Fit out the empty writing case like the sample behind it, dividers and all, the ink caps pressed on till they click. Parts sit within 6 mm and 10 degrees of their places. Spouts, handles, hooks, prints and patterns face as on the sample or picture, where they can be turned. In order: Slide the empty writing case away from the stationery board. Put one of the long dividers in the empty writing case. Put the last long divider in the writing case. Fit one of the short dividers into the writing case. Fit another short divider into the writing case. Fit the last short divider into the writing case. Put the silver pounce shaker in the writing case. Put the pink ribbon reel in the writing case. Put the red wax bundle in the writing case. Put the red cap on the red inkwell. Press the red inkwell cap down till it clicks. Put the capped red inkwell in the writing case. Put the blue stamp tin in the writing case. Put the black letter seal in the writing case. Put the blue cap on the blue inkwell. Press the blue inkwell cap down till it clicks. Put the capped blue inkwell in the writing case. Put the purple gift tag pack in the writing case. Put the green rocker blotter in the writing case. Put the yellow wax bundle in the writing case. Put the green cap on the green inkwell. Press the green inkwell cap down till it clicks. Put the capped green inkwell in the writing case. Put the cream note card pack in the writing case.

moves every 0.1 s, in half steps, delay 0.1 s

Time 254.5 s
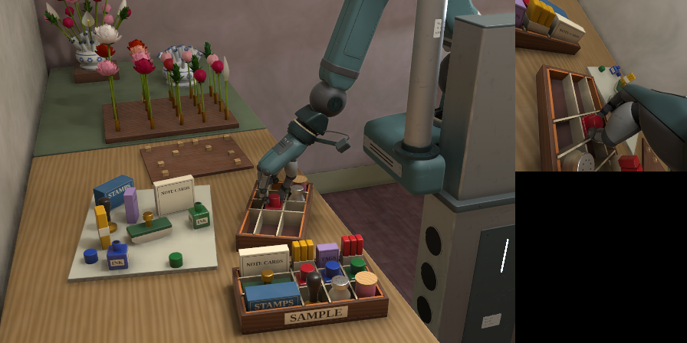C526 R507644518490599512411497454011t516529624i516564626m507545562e575514539

Rt500502499i500497499
Rt500499500i500501500
Rt500497500i500504500
hold
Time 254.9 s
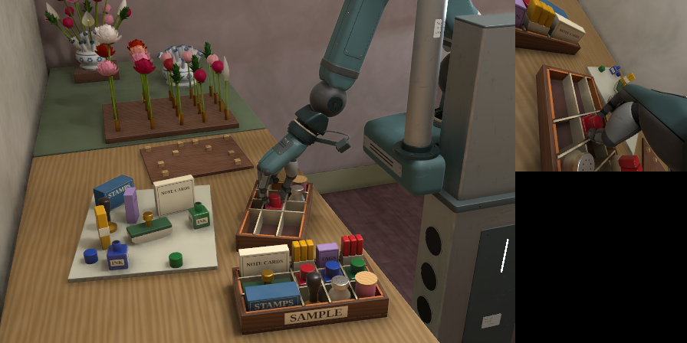C526 R507644518490599512411497454013t516527624i515565626m507545562e575514539

hold
R500496500t500496500i500506500m500499503
R500472500t500490500i500511500m500498507
R498446502500502500500m500498508
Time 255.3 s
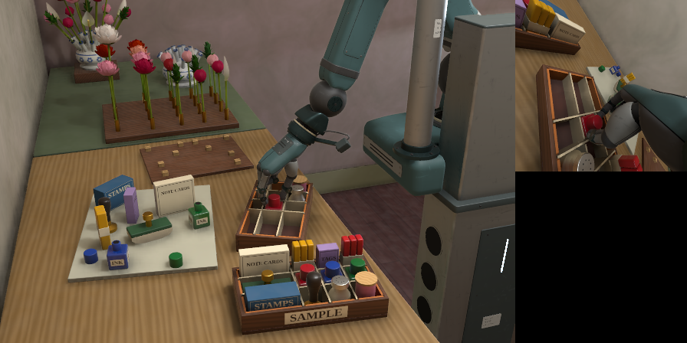C526 R507643518490599512411497454019t516524624i515570626m507544564e577512540

R483434506492512499500m500499507
R462438510486522500500m499501505
R439458517482528499500
R424478521482532499500m500501502
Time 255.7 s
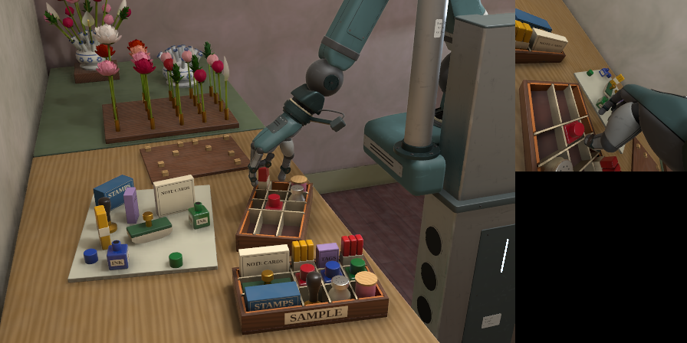C526 R502630519491599506407494464030t515516624i515578626m506543573e583509543

R418494522482532499500
R416500524482530501500
R415500526482530501500
R415500526479530503500
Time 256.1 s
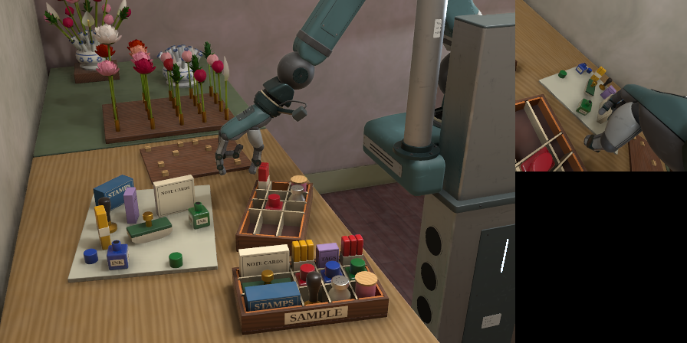C526 R484629523492600494401491488031t515515624i515578626m506544574e573514544

R413500525479530503500
R413500525479530503500
R411500527479530503500
R411500527479530503500
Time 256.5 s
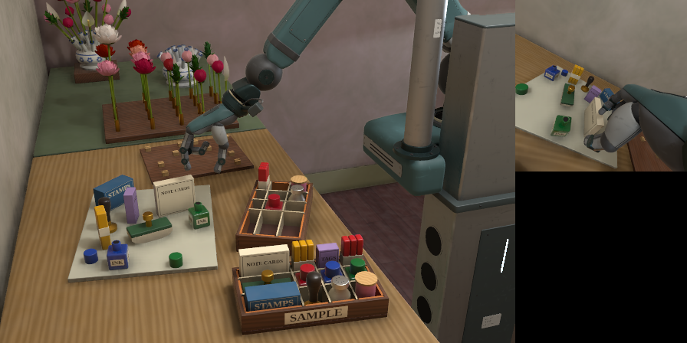C526 R465628527488598481401490512031t515515624i515578626m507544574e562521545

R409500527477528505500
R409500527477528505500
R407502526477528505500
R407502526477528505500
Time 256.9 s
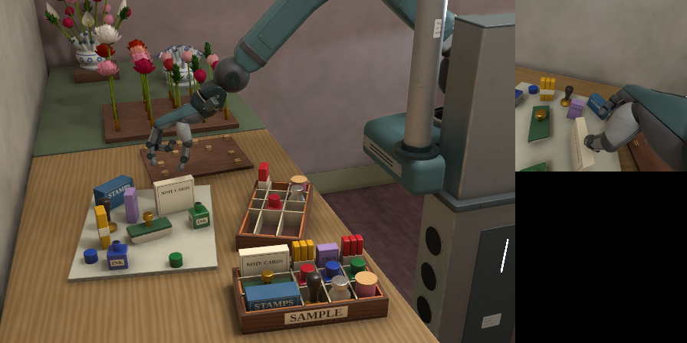C526 R445628532481593469406492534031t515515624i515578626m507544574e551530547

R407502526477528507500
R407502526477526507500
R418512524479524505500
R436524521481520505500
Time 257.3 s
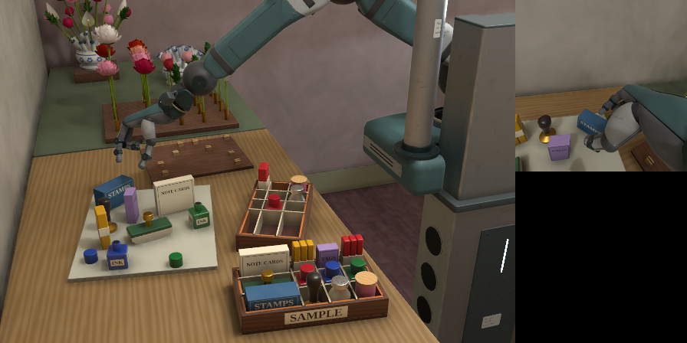C526 R425629537471586458415497553031t515515624i515578626m507544574e541543549

R464534513487512504500
R487534506
R500522502500502502500
hold
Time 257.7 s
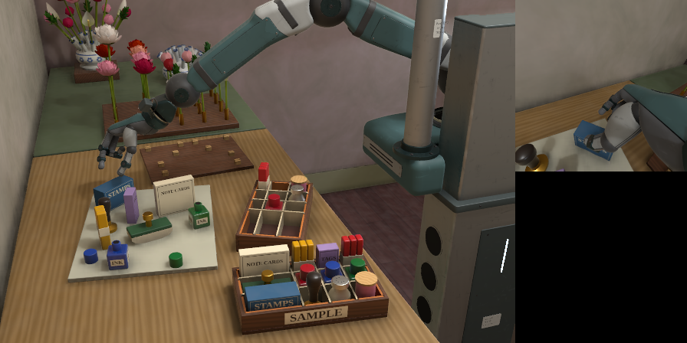C526 R418635539466582454419500559031t515515624i515578626m507544574e537550549

R502500500500500500500
hold
R500500500
R500502500
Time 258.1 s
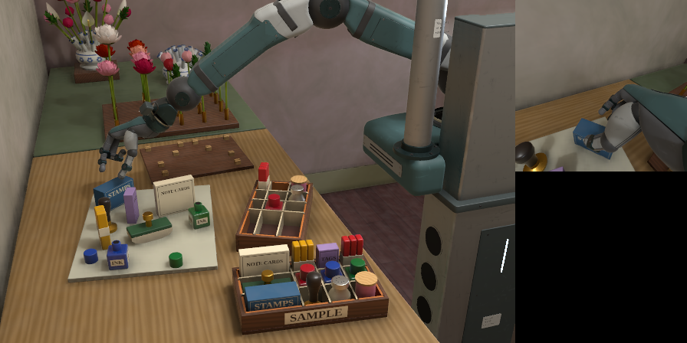C526 R418636539466582454420500559031t516515624i515578626m507544574e537550549

R500516500
R500530500
R500534500
R500528500
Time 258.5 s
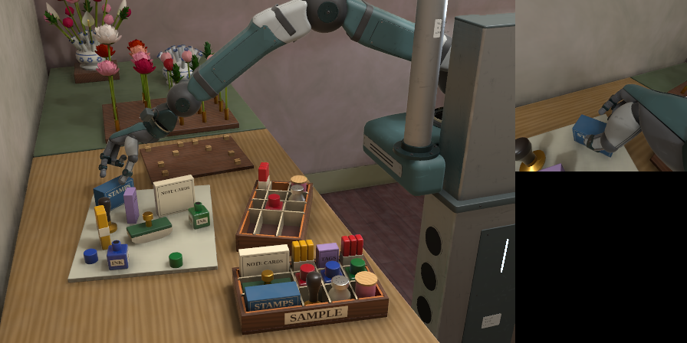C526 R418641539466582454420500559031t516515624i515578626m507544574e535553549

R502522500
R502518500
hold
R500502500
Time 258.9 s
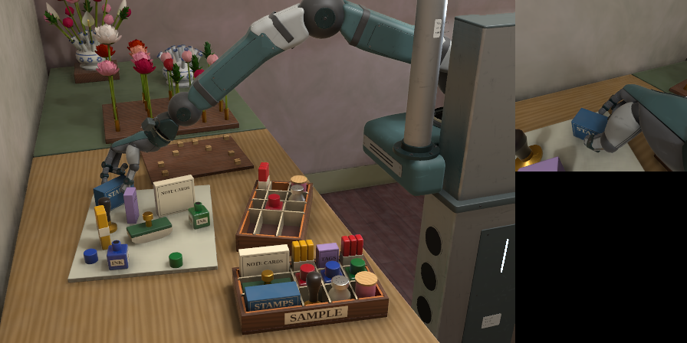C526 R418645539466582454420500559031t516515624i515578626m507544574e534555549

Rt500505501i500495500
hold
Rt500505500i500494500
Rt500505500i500494500
